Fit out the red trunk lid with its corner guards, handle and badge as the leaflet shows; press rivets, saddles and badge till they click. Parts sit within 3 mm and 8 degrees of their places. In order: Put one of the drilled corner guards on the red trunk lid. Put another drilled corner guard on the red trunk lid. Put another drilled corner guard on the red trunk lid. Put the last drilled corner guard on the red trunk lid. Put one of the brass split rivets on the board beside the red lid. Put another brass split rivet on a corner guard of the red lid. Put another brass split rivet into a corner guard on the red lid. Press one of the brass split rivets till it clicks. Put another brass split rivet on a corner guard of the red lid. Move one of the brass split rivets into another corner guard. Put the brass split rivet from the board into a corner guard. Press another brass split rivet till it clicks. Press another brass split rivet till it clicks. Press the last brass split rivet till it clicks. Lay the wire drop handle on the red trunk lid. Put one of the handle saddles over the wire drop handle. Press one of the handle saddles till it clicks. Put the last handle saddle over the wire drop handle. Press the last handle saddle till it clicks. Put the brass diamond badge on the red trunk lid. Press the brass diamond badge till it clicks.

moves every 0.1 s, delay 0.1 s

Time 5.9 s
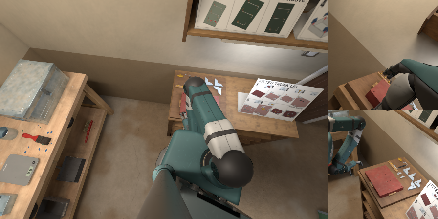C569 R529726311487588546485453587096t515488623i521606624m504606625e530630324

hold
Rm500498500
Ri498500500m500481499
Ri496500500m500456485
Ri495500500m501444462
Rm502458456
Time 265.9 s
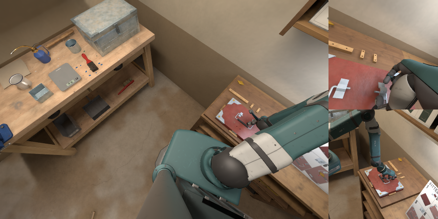C569 R641710307488598512594508532020t517522607i517570608m507544567e611569282

R502507499502505501500
R501506499
R500504500
R499503500500500500500
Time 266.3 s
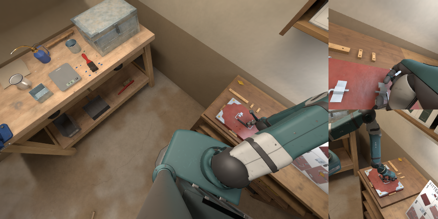C569 R642712307487598516596508526020t517522607i517570608m507544567e613572282

hold
hold
hold
Rt500501500i500498499
Rt501500500i500499500
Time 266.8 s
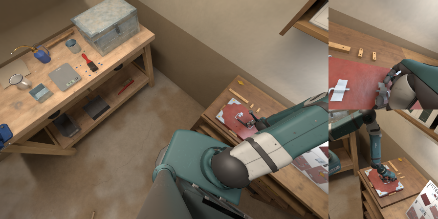C569 R641713307487598516596508526020t517522607i517570608m507544567e613572282

Rt500498500i500502500
hold
Rt499498500
Rt499500500i500502500m500500503
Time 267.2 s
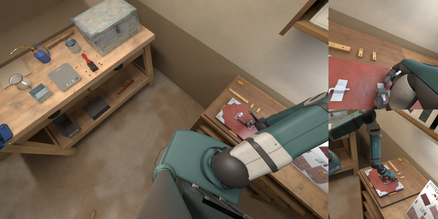C569 R641713307487598516596508526022t517520607i517571608m507544567e613572282

R502498501500498498500t500501500m500499505
R506493502499495495500m500500506
R509492503498492492500i499500499
R510497504498490490500m500500503
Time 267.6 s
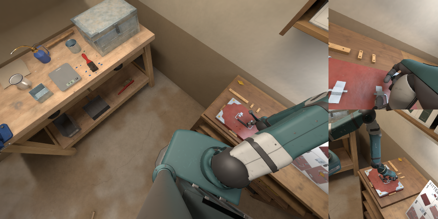C569 R644711308493599514594502533022t516521607i517573608m507544572e613571282

R509503504498492491500
R504507502
R501509501
R500511500
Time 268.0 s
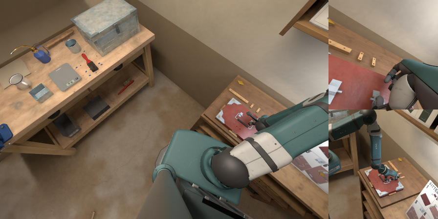C569 R646712309500599512592496540022t516521606i517572607m507543574e614574283

R501511501
R502511501
hold
Rt500498503
hold
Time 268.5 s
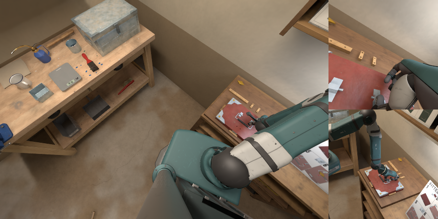C569 R647713309499599511592496540020t517522604i517572607m507543574e615575283

R499504505500499499500t499495504i500502500
R496493510501498499500t499494504
R492488527501494500500
R489489550501489500500t501498501
R491494568500487500500t501501499
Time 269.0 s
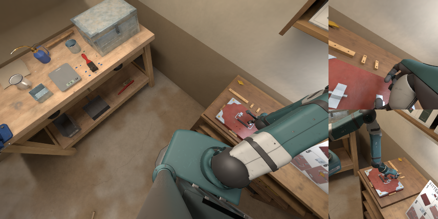C569 R644710317498599512589496546027t516517608i517574607m507543574e609572288

R497498576500487501500t500502498
R500499578500489501500
R501499578501490501500
R500500577501491500500
